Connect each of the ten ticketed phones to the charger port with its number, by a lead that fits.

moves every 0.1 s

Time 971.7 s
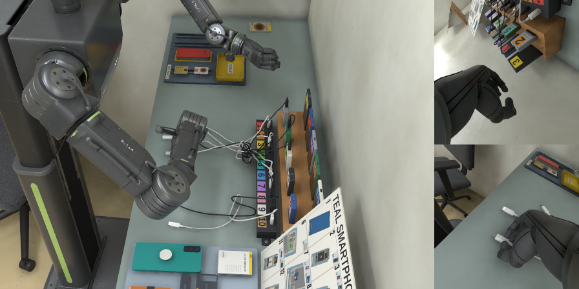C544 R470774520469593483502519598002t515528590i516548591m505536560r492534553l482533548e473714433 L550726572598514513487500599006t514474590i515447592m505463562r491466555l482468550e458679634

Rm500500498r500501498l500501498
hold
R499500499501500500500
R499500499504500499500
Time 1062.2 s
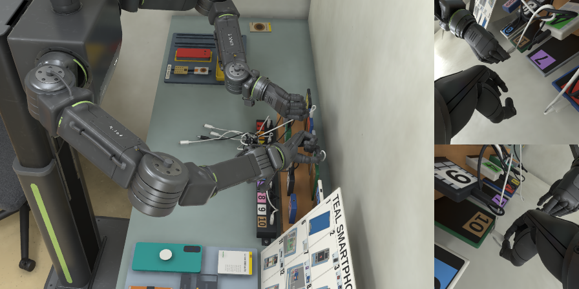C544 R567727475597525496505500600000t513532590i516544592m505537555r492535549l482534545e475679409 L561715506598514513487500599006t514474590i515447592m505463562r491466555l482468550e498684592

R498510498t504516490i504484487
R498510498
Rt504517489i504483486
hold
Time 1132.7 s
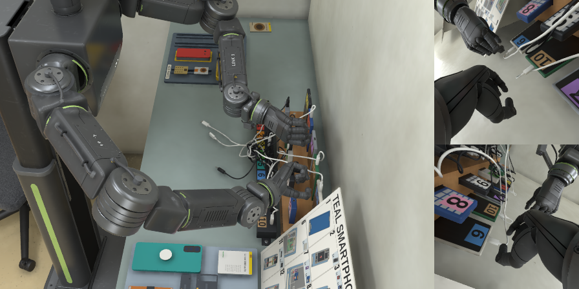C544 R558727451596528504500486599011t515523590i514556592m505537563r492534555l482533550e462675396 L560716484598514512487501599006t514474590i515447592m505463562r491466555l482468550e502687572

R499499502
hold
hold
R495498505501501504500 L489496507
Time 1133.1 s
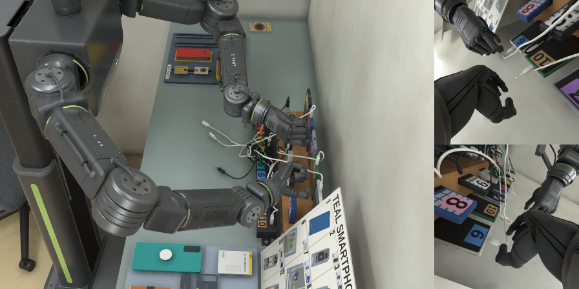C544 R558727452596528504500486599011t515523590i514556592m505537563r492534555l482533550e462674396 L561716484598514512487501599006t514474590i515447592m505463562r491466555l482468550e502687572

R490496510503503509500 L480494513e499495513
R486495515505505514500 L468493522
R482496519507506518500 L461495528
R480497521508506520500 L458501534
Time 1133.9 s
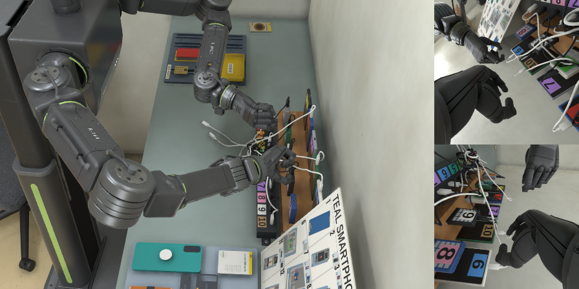C544 R548727461582558500517476596011t515523590i514556592m505537563r492534555l482533550e462666396 L541717499598514512488501599006t514474590i515447592m505463562r491466555l482468550e498689590

R480506521508507522500 L489528527
R480509520508507522500 L494520517
R481511519508507522500
R480515519508507522500
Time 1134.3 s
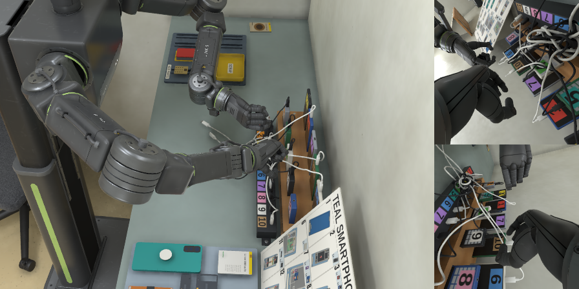C544 R540730469563578501532473591011t515523590i514556592m505537563r492534555l482533550e467657401 L538726508598514513487500599006t514474590i515447592m505463562r491466555l482468550e494692595

R480518519508507522500
R480520520508507522500
R481522521508507522500
R481522520508507522500t500503499i501496499m500500499
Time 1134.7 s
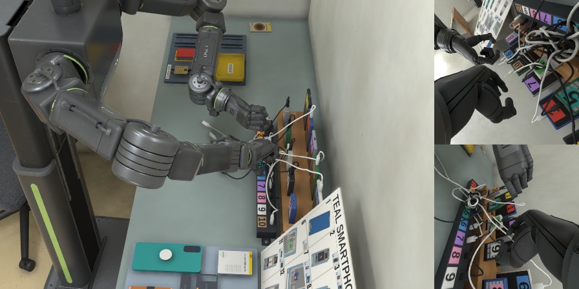C544 R533737475541591505546475585011t515523590i514556592m505537563r492534555l482533550e472655406 L538726508598514513487500599006t514474590i515447592m505463562r491466555l482468550e494692595

R481522520508507521500t500501500i500499500
R481522520508506521500
R481524520508506521500
R481526520508506521500m500500501
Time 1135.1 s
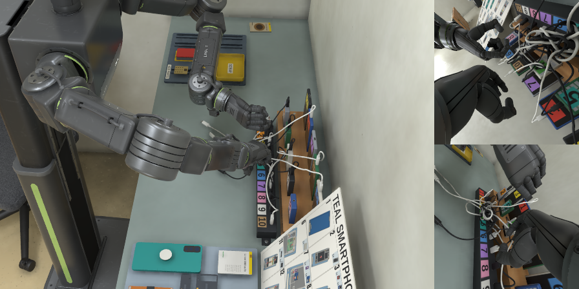C544 R528744481522597510556479580009t515524590i515555592m505537562r492534555l482533550e477657411 L538726508598514513487500599006t514474590i515447592m505463562r491466555l482468550e494692595

R481527519508507521500
R481529519508507522500
R481530519508507521500
R481532519508507521500
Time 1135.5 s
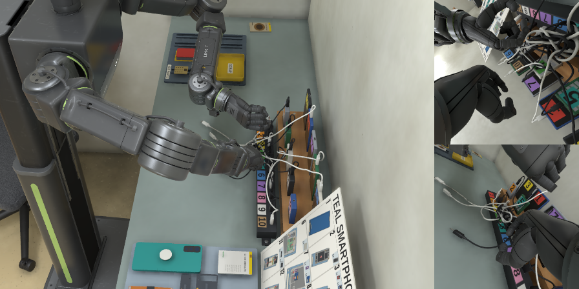C544 R520755488496598519567489573010t515524590i514555592m505537563r492534555l482533550e481662416 L538726508598514513487500599006t514474590i515447592m505463562r491466555l482468550e494692595

R481533519508507521500
R483531517508506519500
R486526514506505515500
R490516509504503509500
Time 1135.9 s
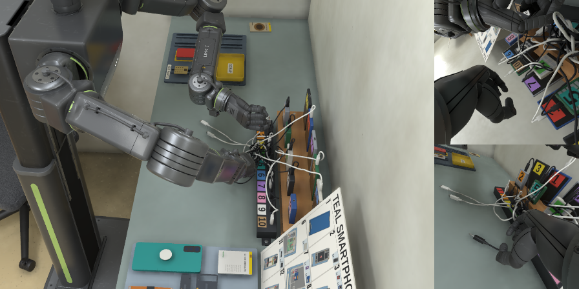C544 R514765494476593528574499567010t515524590i514555592m505537563r492534555l482533550e484672420 L538726508598514513487500599006t514474590i515447592m505463562r491466555l482468550e494692595

hold
hold
hold
R499500500
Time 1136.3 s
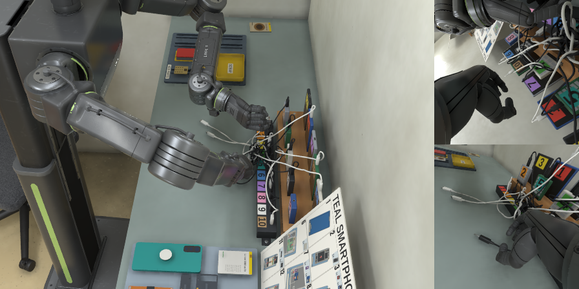C544 R513767495473591530575500566010t515524590i514555592m505537563r492534555l482533550e484674420 L538726508598514513487500599006t514474590i515447592m505463562r491466555l482468550e494692595

hold
hold
hold
R499500499 L499499499
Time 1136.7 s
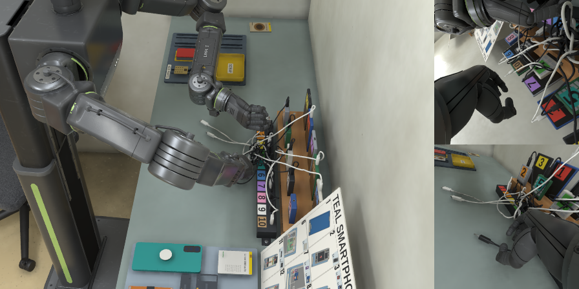C544 R513767495473591530575500566010t515524590i514555592m505537563r492534555l482533550e484674420 L538726508598514513487500599006t514474590i515447592m505463562r491466555l482468550e494692595

hold
hold
R500500500i500501500
hold
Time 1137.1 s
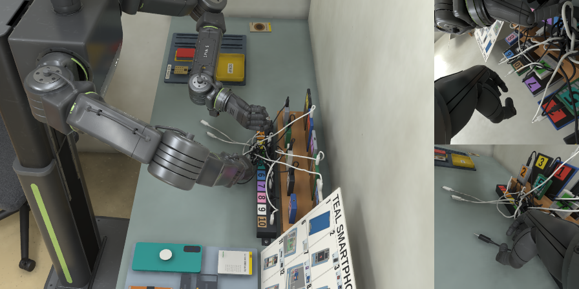C544 R513767495473591530575500566010t515524590i514555592m505537563r492534555l482533550e484674420 L538726507598514513487500599006t514474590i515447592m505463562r491466555l482468550e494692595

hold
hold
hold
R491501508t500501500i500498500m500500499
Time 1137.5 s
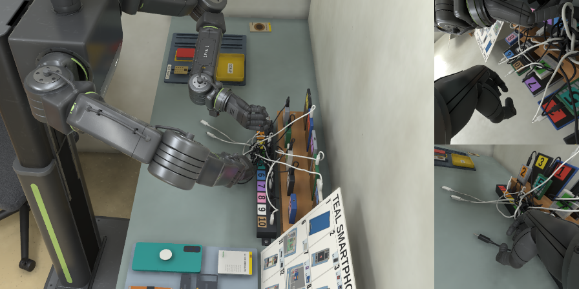C544 R513767495473591530575500566010t515524590i514556592m505537563r492534555l482533550e484674420 L538726507598514513487500599006t514474590i515447592m505463562r491466555l482468550e494692595

R485504515500501500500t500504499i500496499m500500498r500500498l500500499
R481509519t500501500i500499500m500500499r500500501l500500501
R482514517t500503499i500497499m500500499r500500499l500500499
R488516512t500499500i500500501m500500501r500500501l500500501
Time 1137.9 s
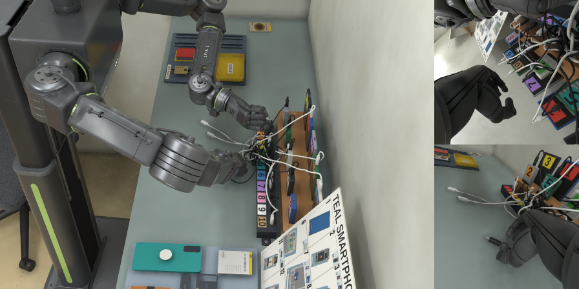C544 R508770500473591530575500566007t515526590i515554591m505537561r492534555l482533550e484677421 L538726507598514513487500599006t514474590i515447592m505463562r491466555l482468550e494692595

R493516506
R497512502t500498501i500501500
R498509500
R499505500
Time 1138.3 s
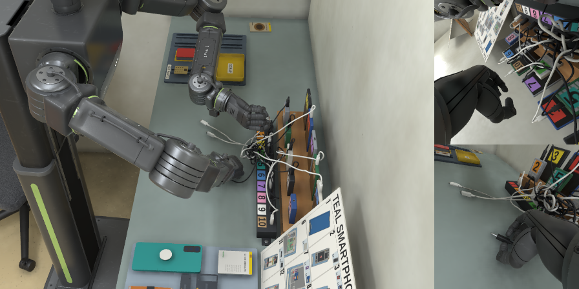C544 R507774501473591530575500566008t515525590i515554591m505536562r492534555l482533550e484682422 L538726507598514513487500599006t514474590i515447592m505463562r491466555l482468550e494692595

hold
hold
Rt500503500i500498500
Rt499505500i500496500
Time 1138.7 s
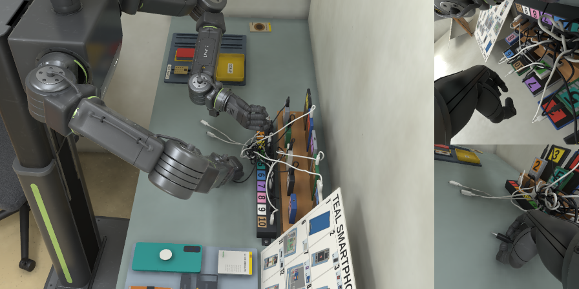C544 R507775501473591530575500566007t515526590i515553591m505537562r492534555l482533550e484683422 L538726507598514513487500599006t514474590i515447592m505463562r491466555l482468550e494692595

hold
Ri500496500
Ri501496501
Ri501496501
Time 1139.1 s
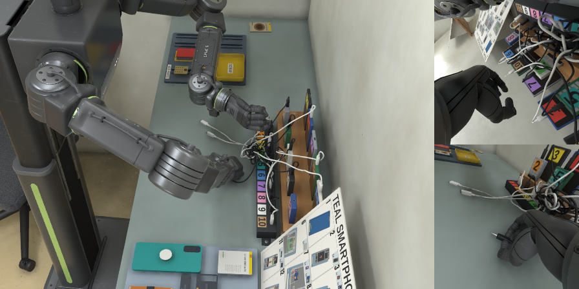C544 R507775501473591530575500566001t515529590i515549592m505537562r492534555l482533550e484683422 L538726507598514513487500599006t514474590i515447592m505463562r491466555l482468550e494692595

R499501500t500498500i500499500
Rt500501499i500499498m500500499r500500499l500500499
Rt500503498i500497497m500500497r500500497l501500498
hold
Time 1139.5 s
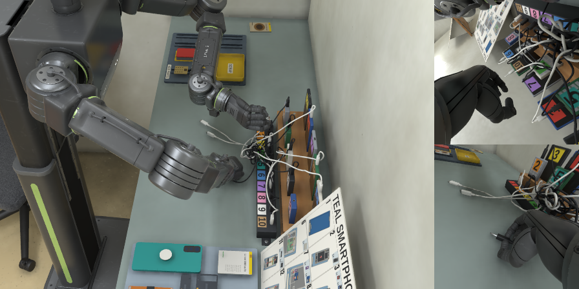C544 R507775501473591530575500566001t515529589i516548591m506537561r492534554l482533549e484683422 L538726507598514513487500599006t514474590i515447592m505463562r491466555l482468550e494692595

Rt501504499i501496499m500500497l501500498
Rm500500497r500500498l500500498
Rr500500498
Rt500504499m500500497r500500498l500500498
Rr500500498
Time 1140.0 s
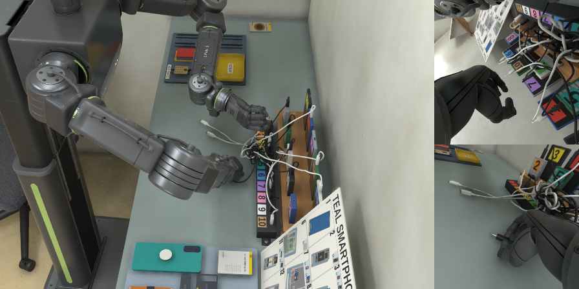C544 R507775501473591530575500566000t515529589i516547591m506537557r492534551l482533547e484683422 L538726507598514513487500599006t514474590i515447592m505463562r491466555l482468550e494692595

Rm500500497r500500498l501501498
hold
R498499500t501508497i501493497m500501498r500501499l500501499
R498498500500498500500t501511495i501490495r499501499l500501499
R496496501500497500500
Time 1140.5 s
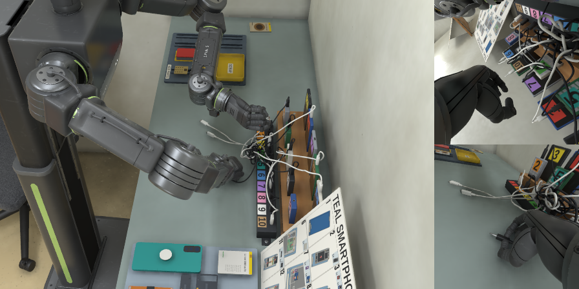C544 R506775501473591530575500566000t515530590i516547591m506537554r492534549l483534544e484683422 L538726507598514513487500599006t514474590i515447592m505463562r491466555l482468550e494692595

R495493501500494500500t501508496i500493496r499501499l500501499
R492490501500492500500t501506497i497496498m500500499r500501499
R490488501500489500500t502506497r500501499l500501499
R488488501500487500500r500501499
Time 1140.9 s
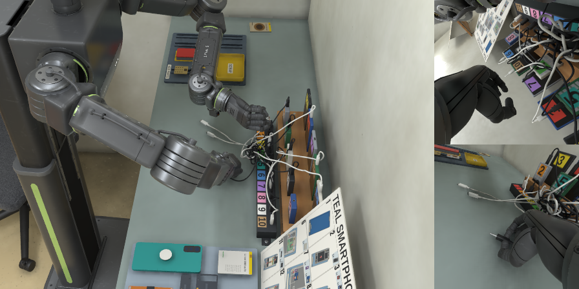C544 R504772501471591528569500572000t514530590i516547591m506538553r492535548l482535543e485679423 L538726507598514513487500599006t514474590i515447592m505463562r491466555l482468550e494692595

R488489500500486501500r500501499
R488490498500485501500
R487492496500484500500
R485493495500481500500e503490504
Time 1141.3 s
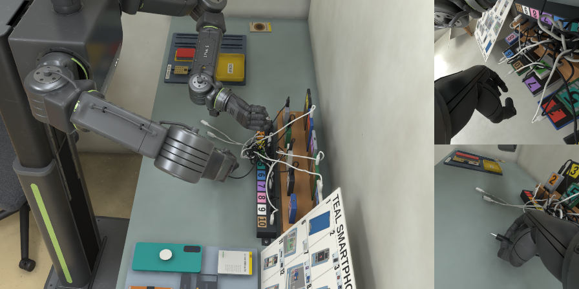C544 R501769501466591523557500582000t515530590i516547591m506538552r492536547l482535543e486674425 L538726507598514513487500599006t514474590i515447592m505463562r491466555l482468550e494692595

R482495494500478500500e503493505
R481495492500476500500e504492507
R480496491500475500500e505491509
R480496491500475500500e505492509
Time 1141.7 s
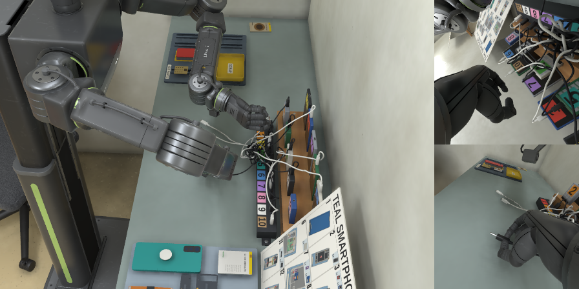C544 R495768498462591515537500593000t515530590i516547591m506538552r492536547l482535543e487671427 L538726507598514513487500599006t514474590i515447592m505463562r491466555l482468550e494692595

R480496491500475501500e504494508
R480496490500475501500t501508496i501495497e502497504
R480496489500475501500t501509496i501493497e501500503
R480497488500477500500t502510495i502492496e500501500
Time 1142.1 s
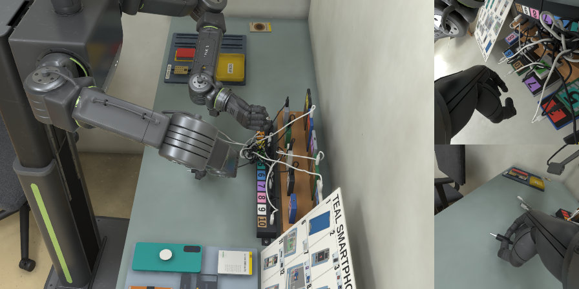C544 R488767494459591503506500600000t515530590i516547591m506538552r492536547l482535543e488670428 L538726507598514513487500599006t514474590i515447592m505463562r491466555l482468550e494693595

R482497488499480500500t502509496i501493497e499503498
R482498486499481500500t501505497i500496498e498505496
R481497484499479500500e497503494
R479497480500478500500i501496498e496504492
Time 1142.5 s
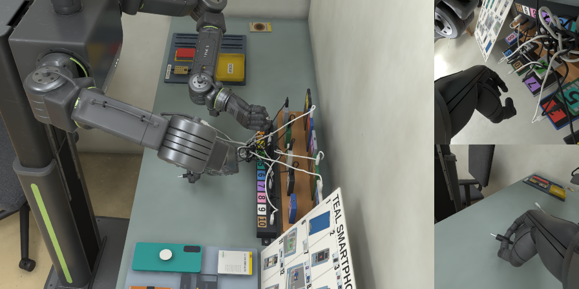C544 R483766490460591493483501599000t515530590i515547592m506538552r492536547l482535543e488670427 L538726507598514513487500599006t514474590i515447592m505463562r491466555l482468550e494692595

R478498476500477500500e494506489
R480498475500479500500i501494498e493505487
R482498478500482500500e493507488
R486499484500487501500e494507490
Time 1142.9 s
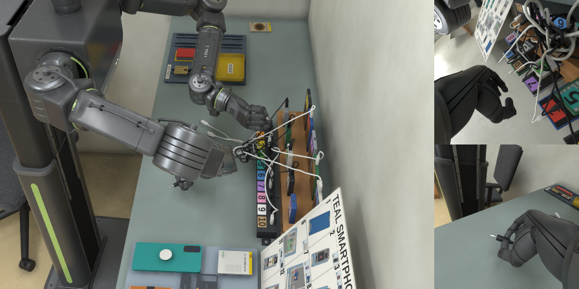C544 R477765482463591484460500592000t515529590i515547592m506538552r492536547l482535543e486671423 L538726507598514513487500599006t514474590i515447592m505463562r491466555l482468550e494692595

R491499491t500507498i501494497
R495500496t501508497i502493496
R497500498499499500500t502509496i502492495
Rt502511495i502491494
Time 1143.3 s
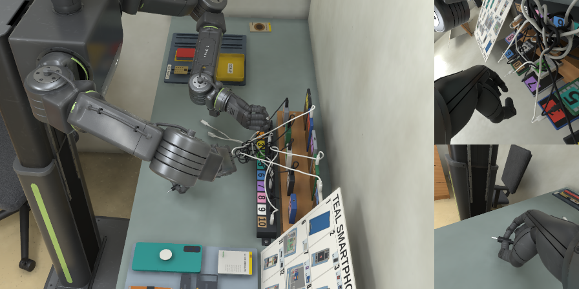C544 R475765479463591481454500589000t514529590i516546592m506538552r492536547l482535543e485673421 L538726507598514513487500599006t514474590i515447592m505463562r491466555l482468550e494692595

R498500500t502512494i500490494
Rt502513493i500489493
hold
hold
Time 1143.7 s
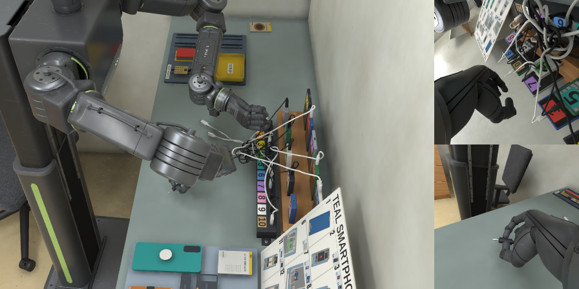C544 R475765479464591480454501589000t512530590i517546592m506538552r492536547l482535543e485672421 L538726507598514513487500599006t514474590i515447592m505463562r491466555l482468550e494692595

hold
hold
hold
hold
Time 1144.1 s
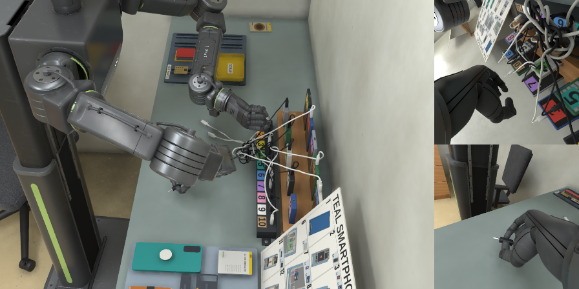C544 R475765479464591480454501589000t513530590i516547592m506538552r492536547l482535543e485672421 L538726507598514513487500599006t514474590i515447592m505463562r491466555l482468550e494692595

hold
hold
hold
hold
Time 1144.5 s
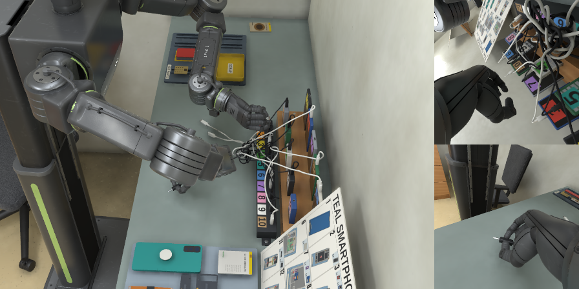C544 R475765479464591480454501589000t513530590i516547592m506538552r492536547l482535543e485672422 L538726507598514513487500599006t514474590i515447592m505463562r491466555l482468550e494692595

hold
hold
hold
hold
